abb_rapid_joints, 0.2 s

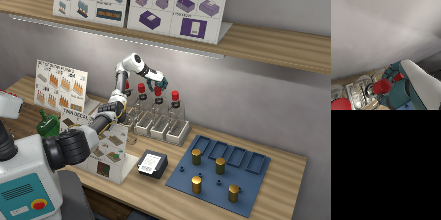R joints 58 33 40 -19 -90 70, 504 -651 312, 0 0 -100, -16 -99 0, 37, tips 14 20 124, 24 72 125, 6 72 125, -10 43 56, -22 42 51. Torso joints 450. Base. Camera -814 -246 1328, 72 -24 -65, -38 -92 -8
MoveAbsJ [58.2,33.0,39.8,-18.5,-89.7,70.1], vmax, fine, tool0;
g_MoveTo 36.9;
Set_thumb [14.1,20.0,124.2];
Set_index [23.7,72.0,125.1];
Set_middle [6.4,71.8,125.5];
Set_ring [-10.1,43.2,55.8];
Set_little [-21.9,41.7,50.8];
Set_torso [450.1];
Set_base [0.0,0.0,0.0];

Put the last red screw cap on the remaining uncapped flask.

MoveAbsJ [49.4,36.7,54.0,-7.9,-88.1,56.5], vmax, fine, tool0;
g_MoveTo 45.2;
Set_thumb [14.6,16.7,124.2];
Set_index [23.8,76.4,125.1];
Set_middle [6.4,77.5,125.4];
Set_ring [-10.1,41.1,61.0];
Set_little [-21.4,39.6,55.3];
Set_base [-0.1,-0.1,0.0];
